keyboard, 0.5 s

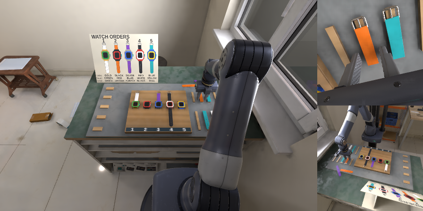R 260 633 554, -1 100 -1, 100 1 0, 34. Base. Head 0 52. Camera 1522, 0 79 62, 100 0 0

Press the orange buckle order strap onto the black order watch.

> f1 x23
